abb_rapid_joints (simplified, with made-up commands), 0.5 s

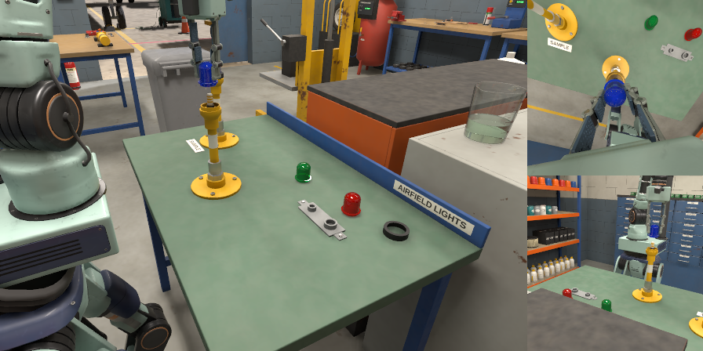R joints -55 10 -25 100 5 70 -4, 396 237 1144, 1 1 -100, 54 -84 0, 40. Torso joints 381. Base. Camera 108 -612 1335, 41 77 -49, 88 -47 0
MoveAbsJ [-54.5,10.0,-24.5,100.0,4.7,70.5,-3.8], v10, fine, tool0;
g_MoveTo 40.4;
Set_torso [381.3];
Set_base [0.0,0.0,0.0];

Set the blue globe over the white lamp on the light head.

MoveAbsJ [-54.0,10.8,-24.1,102.7,5.1,66.8,-4.3], v50, fine, tool0;
g_MoveTo 31.4;
Set_base [0.0,0.1,0.0];
